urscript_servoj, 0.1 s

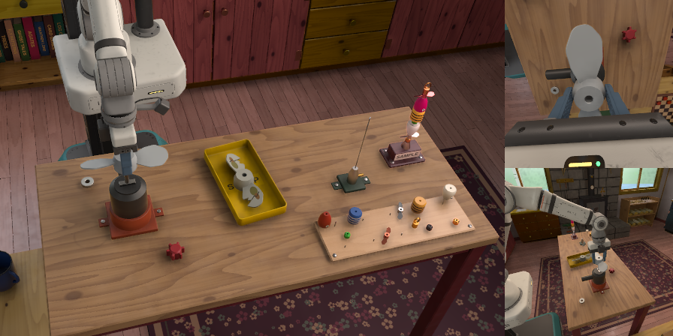R joints 6 23 93 -1 63 -91, 600 -75 206, 1 0 -100, 100 -7 1, 51. Torso joints 416. Camera 1519 -212 1176, -61 30 -73, 36 93 7
servoj([0.1038, 0.4091, 1.6261, -0.0178, 1.0942, -1.5937])
rq_move(136)
set_torso([0.416])

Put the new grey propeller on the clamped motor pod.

servoj([0.1046, 0.4218, 1.6471, -0.0179, 1.0611, -1.5938])
rq_move(159)
